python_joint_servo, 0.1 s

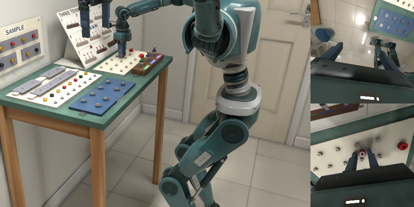R joints 95 34 -110 77 -82 74 -138, 548 -214 885, 0 0 -100, -2 -100 0, 30. L joints 10 130 1 94 130 -98 4, 333 464 1205, 0 0 -100, 0 -100 0, 110. Torso joints 386. Base. Camera -126 1332 1466, 26 -85 -45, -95 -32 5
right.servo_j([1.651, 0.593, -1.928, 1.336, -1.426, 1.287, -2.412])
right.gripper.move(0.030)
left.servo_j([0.167, 2.264, 0.015, 1.637, 2.274, -1.705, 0.063])
left.gripper.move(0.110)
torso.move(0.386)
base.move(0.000, 0.000, 0.000)

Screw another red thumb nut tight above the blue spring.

right.servo_j([1.646, 0.593, -1.930, 1.337, -1.430, 1.281, -2.411])
